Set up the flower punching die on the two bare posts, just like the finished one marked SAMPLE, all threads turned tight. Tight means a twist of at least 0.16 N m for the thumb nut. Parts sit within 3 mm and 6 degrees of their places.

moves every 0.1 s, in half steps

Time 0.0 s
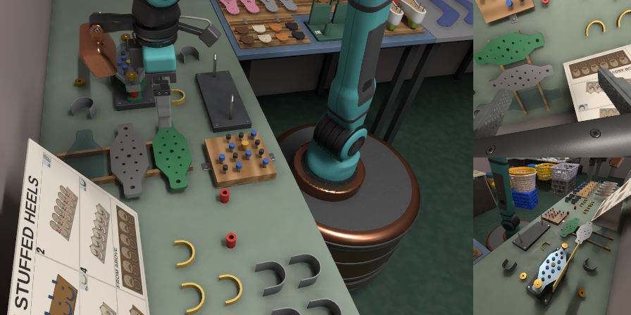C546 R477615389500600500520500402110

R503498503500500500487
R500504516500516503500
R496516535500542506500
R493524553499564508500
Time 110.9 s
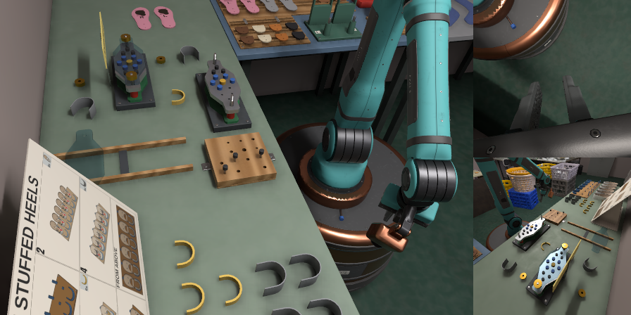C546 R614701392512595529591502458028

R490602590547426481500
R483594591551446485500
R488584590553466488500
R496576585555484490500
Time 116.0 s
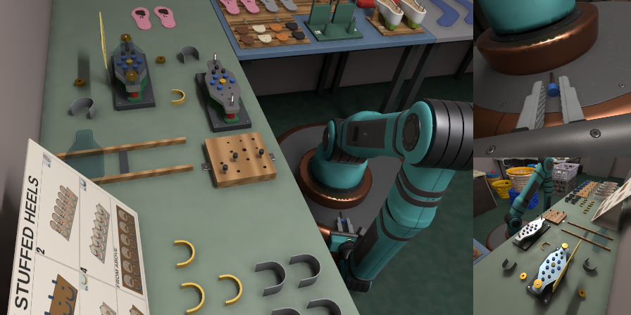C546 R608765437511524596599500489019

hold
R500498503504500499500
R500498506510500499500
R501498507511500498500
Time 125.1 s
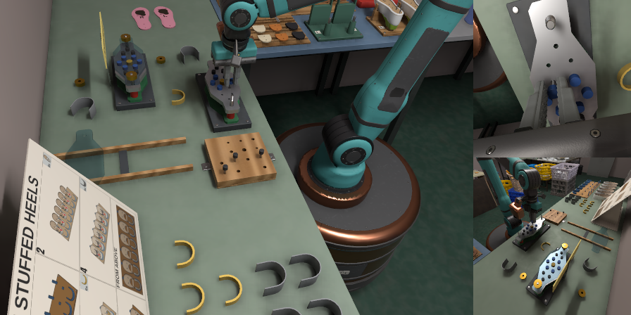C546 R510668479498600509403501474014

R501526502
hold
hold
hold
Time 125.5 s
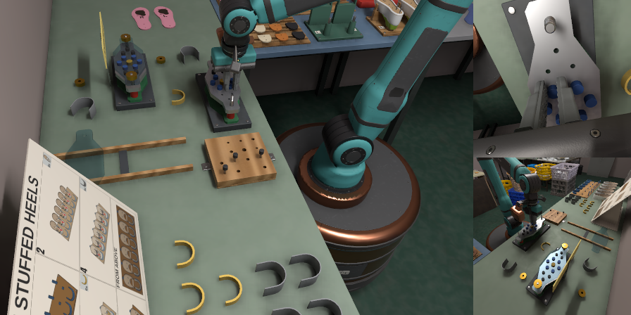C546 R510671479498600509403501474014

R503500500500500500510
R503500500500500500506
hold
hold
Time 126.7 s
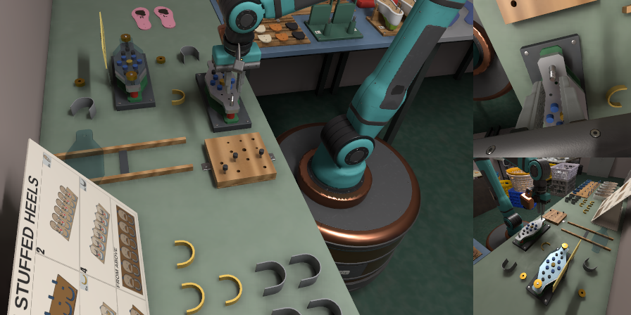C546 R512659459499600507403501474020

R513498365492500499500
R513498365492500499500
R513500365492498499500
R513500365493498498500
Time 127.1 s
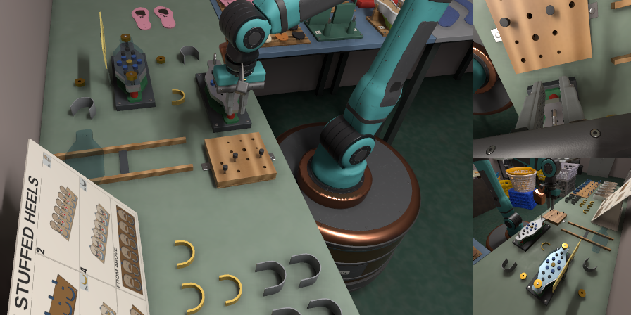C546 R513659437499600504404500474020

R514514375493500498500
R511536393493500498500
R509560421493500498500
R505576454
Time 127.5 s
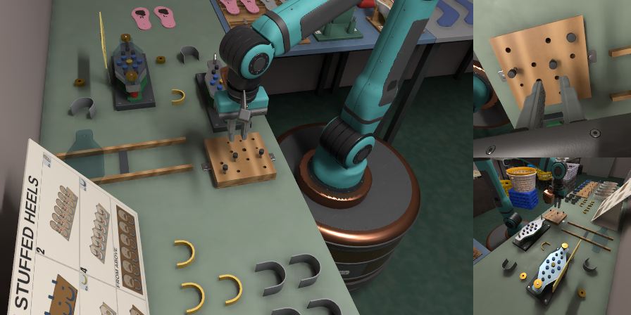C546 R515666420500600501404500474020

R503578479
R503570495
R502550499
R501528502
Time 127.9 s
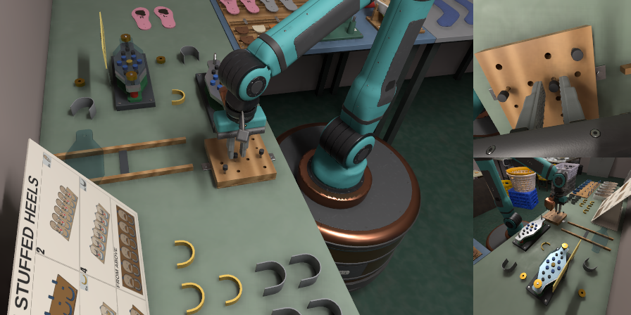C546 R515677418500600500404500474020

hold
hold
hold
R503498500500500500488
hold
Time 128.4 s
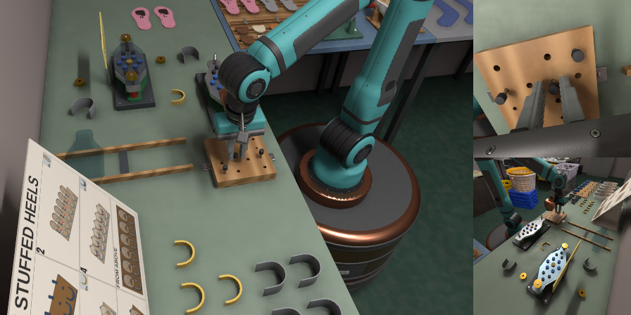C546 R515677418500600500404500474016

hold
hold
R501494502
R501466502
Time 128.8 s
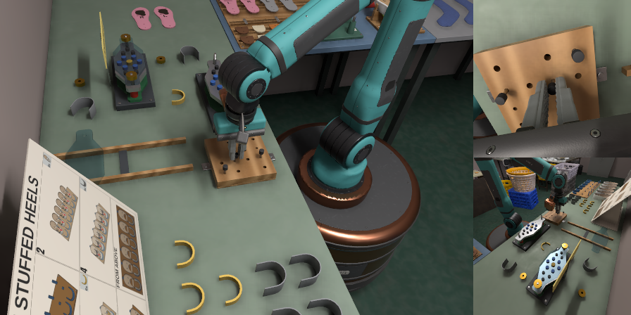C546 R515677418500600500404500474011

R501432502
R501398504
R499380511
R493382535
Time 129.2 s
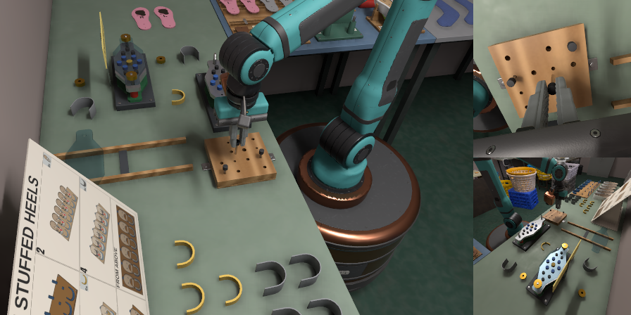C546 R515664419500600500404500474011

R489396564
R483428597
R478460619
R475482630
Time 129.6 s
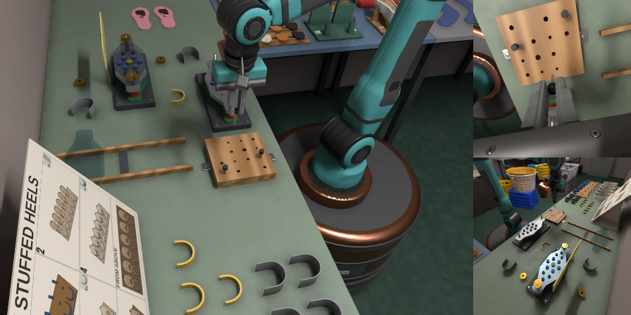C546 R512650432501600499404500473011

R474494636
R475498637
R475502637
R476510634
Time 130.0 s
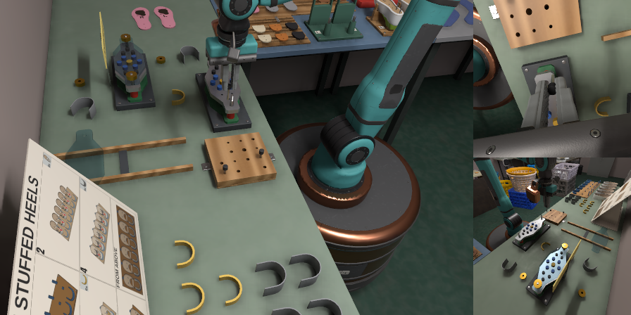C546 R508650454501600499404500474011

R478520625
R485538592
R491550557
R497544527
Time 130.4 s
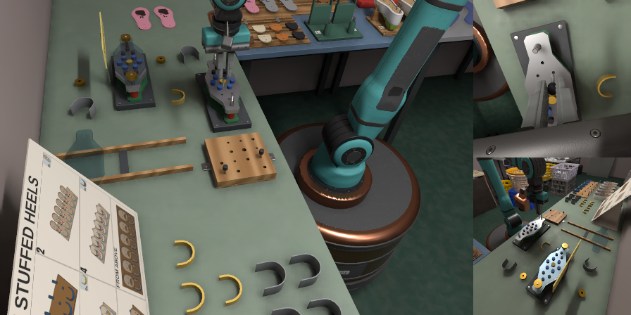C546 R505655470501600499404500474011

hold
hold
hold
hold
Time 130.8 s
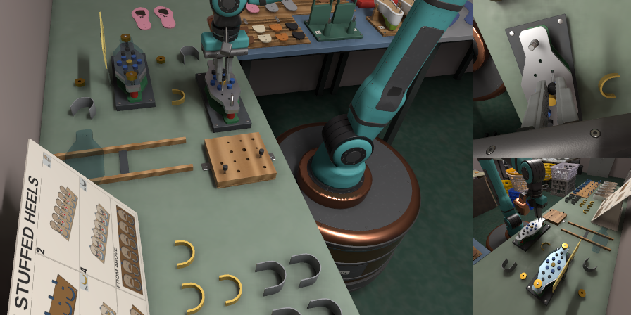C546 R505658471500600500404500474011

R501512502
R503524503
R503530503
R501528502
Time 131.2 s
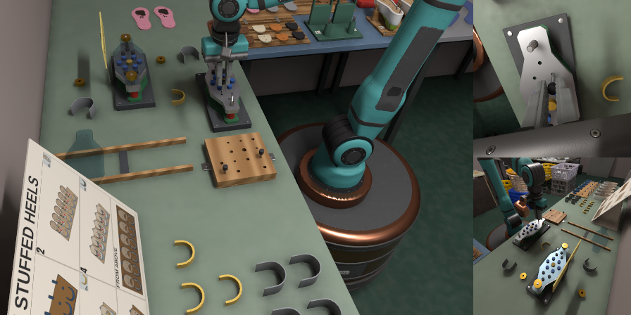C546 R505662471501600500404500474011

R501534502
R500542500
R503544500
R501538502
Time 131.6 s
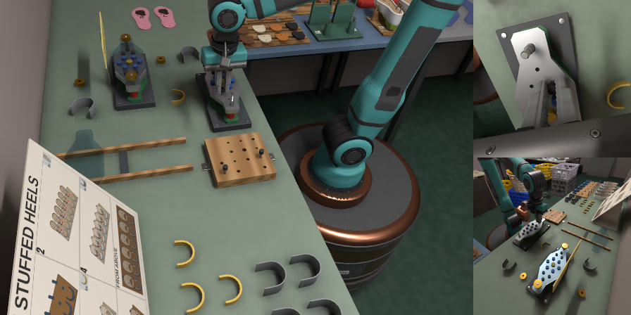C546 R504669471500600500404500474011

R501524502
hold
hold
hold
R503500500500500500510
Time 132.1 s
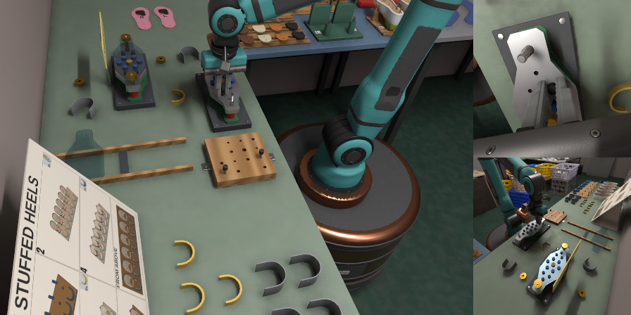C546 R504671471500600500404500474011

R503500500500500500508
hold
hold
R502478499
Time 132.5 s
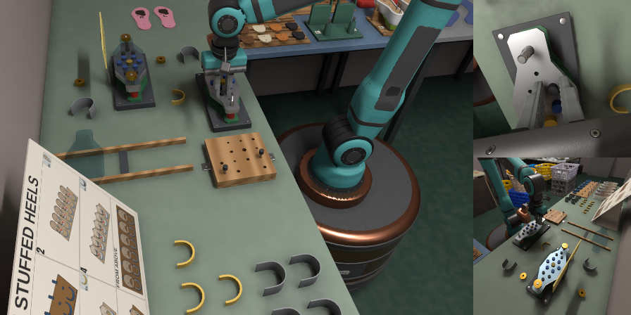C546 R505671471500600500404500474019

R503448497
R513430478
R534434444
R549454410
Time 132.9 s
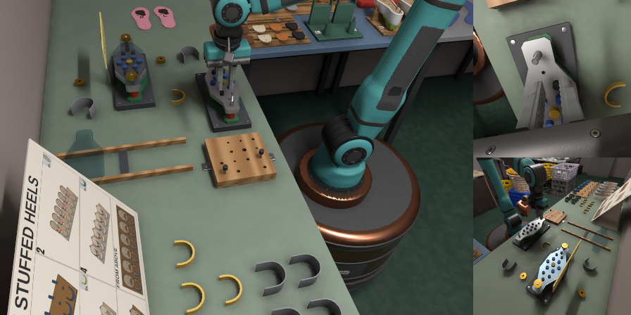C546 R507661466500600500404500474019

R564476390
R567490379
R570496376
R572498375
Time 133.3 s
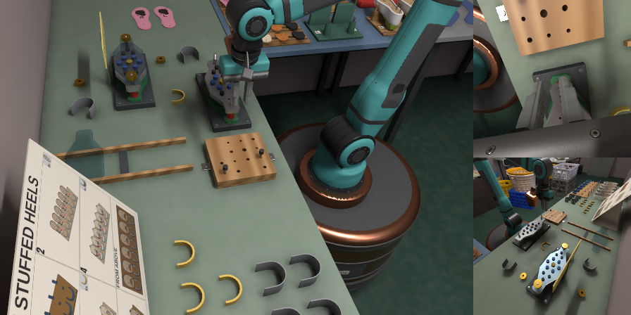C546 R518659447500600501404500474019

R572500375
R567510382
R561528393
R547552417
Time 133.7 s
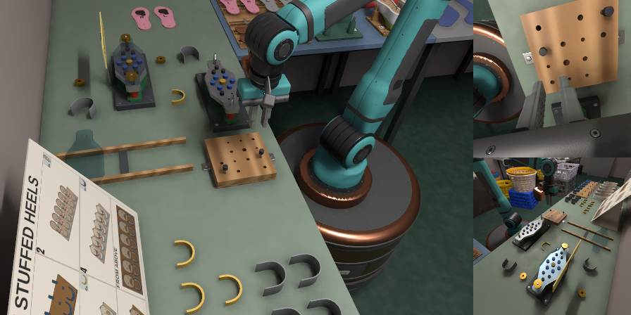C546 R528662428500600501404500474019

R529574448
R516582476
R506576492
R504556499
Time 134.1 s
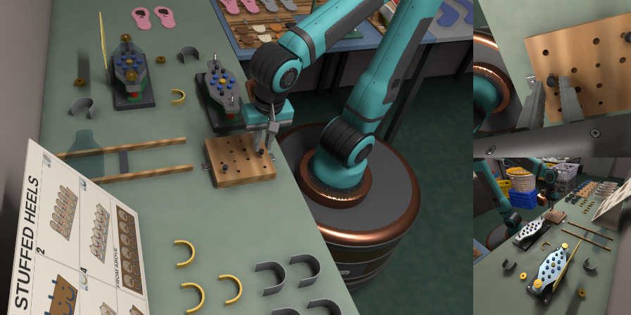C546 R530675423500600500404500474019

hold
hold
hold
hold
R501500502500500500489
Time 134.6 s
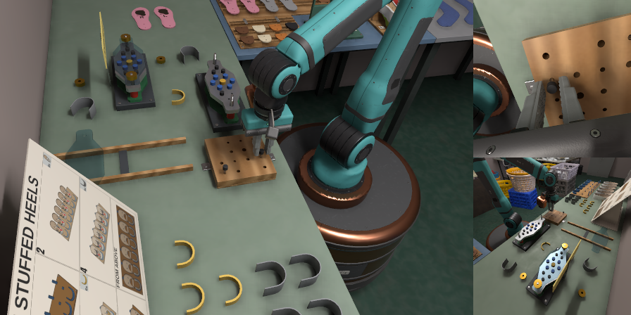C546 R531677423500600500404500474019

hold
hold
hold
R501494502500500500497
R501466502500500500497
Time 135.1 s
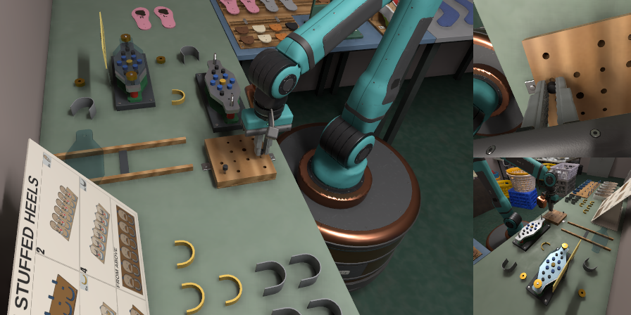C546 R531677423500600500404500474011

R501432502500500500504
R500398503
R496380511
R487382535
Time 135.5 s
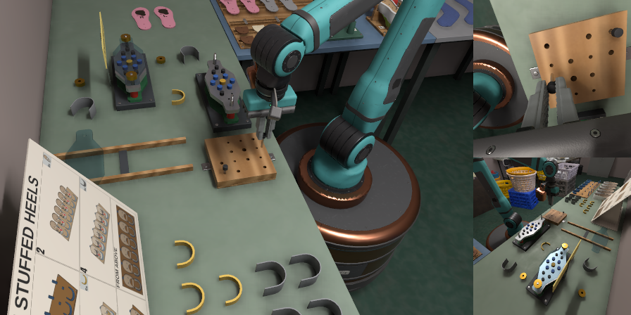C546 R530661424500600500404500474011

R477396562
R466430592
R459460612
R455484626
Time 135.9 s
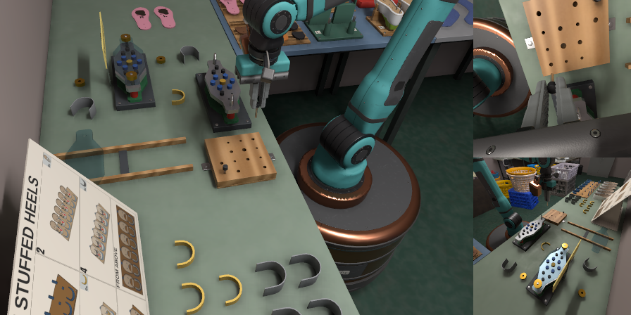C546 R525650438501600499404501473011

R453494630
R453498633
R453500633
R453508630
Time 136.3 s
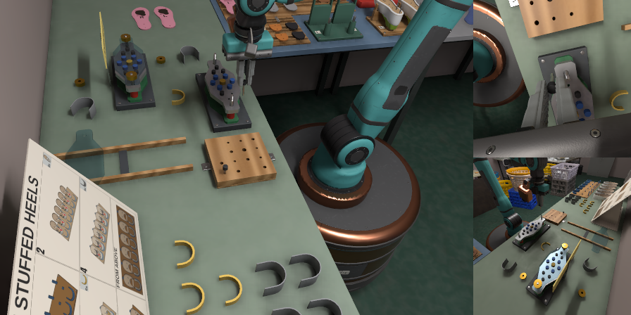C546 R517650459501600499404500474011

R455520620
R468538588
R482552555
R492544528
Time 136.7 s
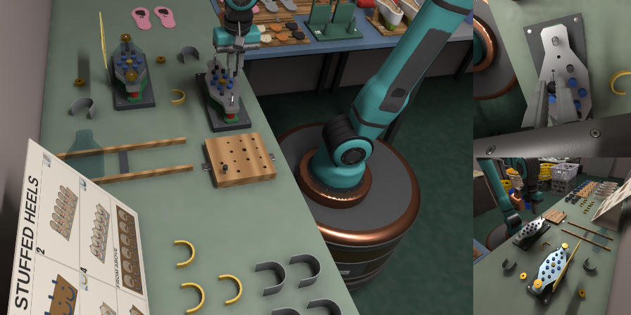C546 R512656473501600499404501474011

hold
hold
hold
hold
R501512502
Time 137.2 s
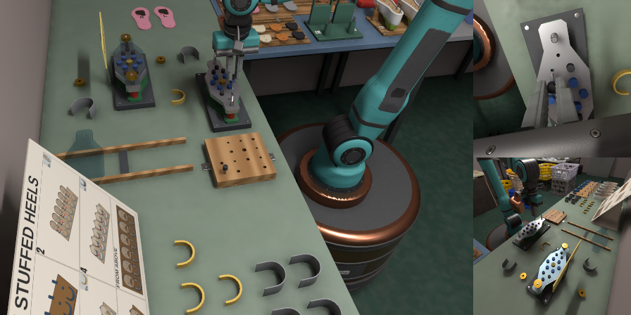C546 R511658474500600500404500474011

R500524500
R500530500
R500528500
R501534502
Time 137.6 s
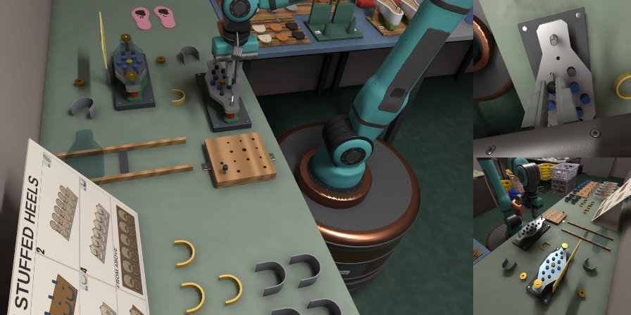C546 R511662474501600500404501474011

R503542503
R501546502
R503538500
R503524500
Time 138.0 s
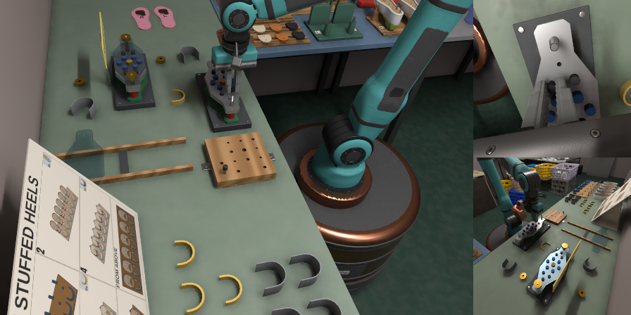C546 R511669474501600500404501474011

hold
hold
hold
R501500502500500500510
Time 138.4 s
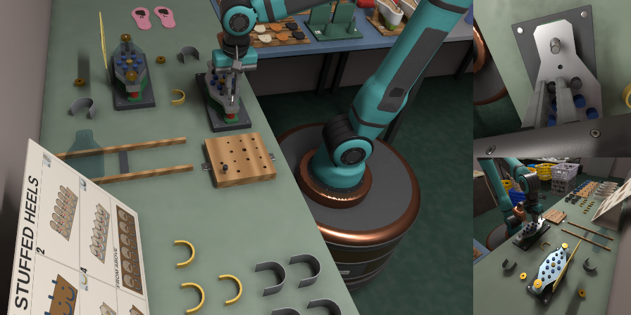C546 R511671474500600500404500474011

R501500502500500500508
hold
hold
R502480499
R500448497
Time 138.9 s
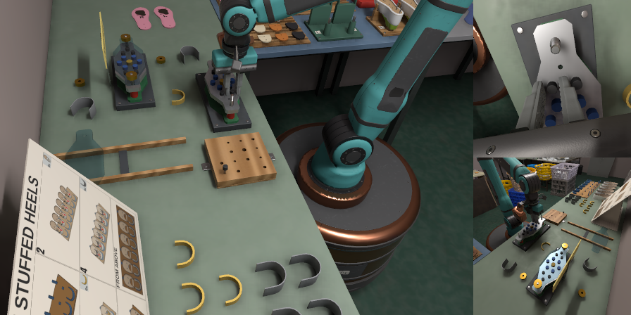C546 R511671474501600500404501474019

R500430476
R499434438
R498456399
R495478375
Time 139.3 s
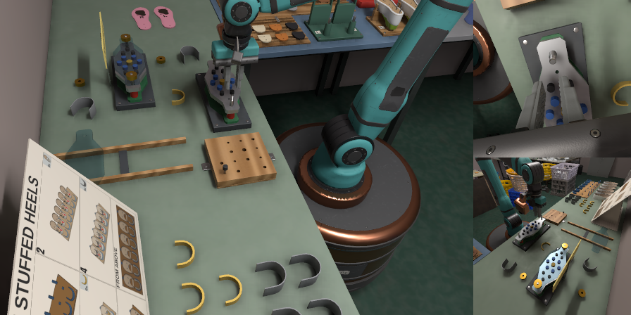C546 R511661466500600500404500474019

R496490364
R496496361
R498498359
R498498359
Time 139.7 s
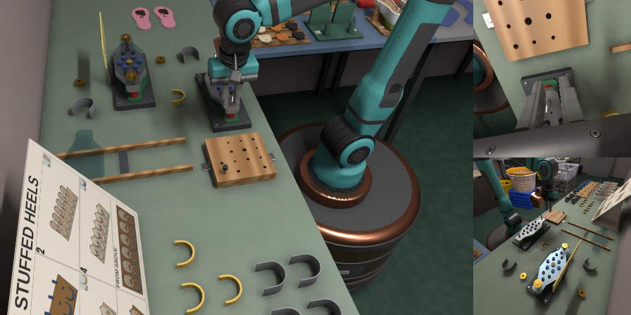C546 R510660443500600501404500474019

R497500358
R497498358
R496512366
R496530379
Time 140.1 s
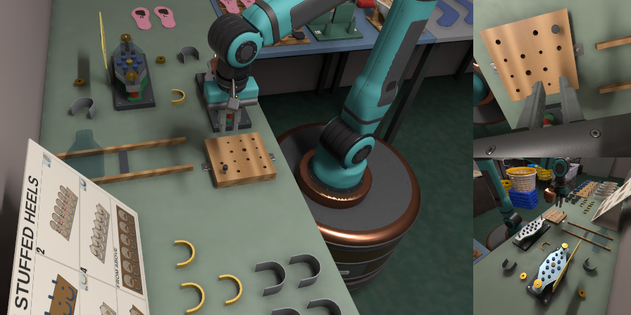C546 R509660421500600501404500474019

R498556409
R500574442
R502580475
R501574492
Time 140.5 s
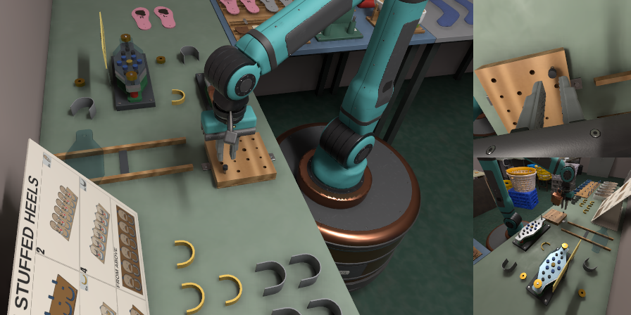C546 R508670409501600501404501474019

R502554499498500501500
hold
R503512500
hold
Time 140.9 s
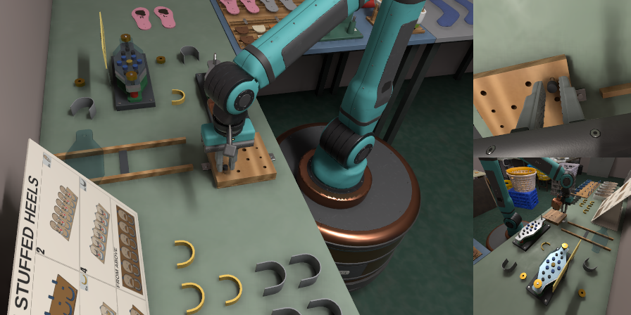C546 R508677408500600500404500474019

hold
hold
R501498502500500500489
hold
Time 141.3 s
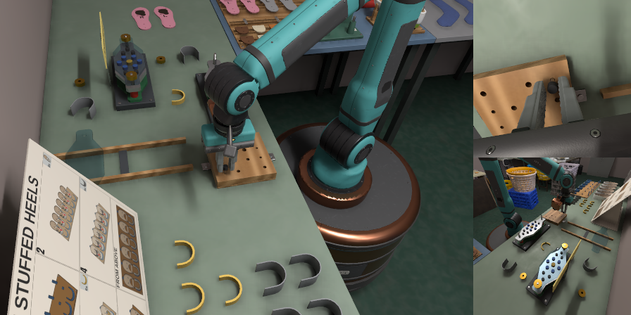C546 R508677408500600500404500474011

hold
hold
R501492502500500500497
R501462502500500500497
R501428502500500500504
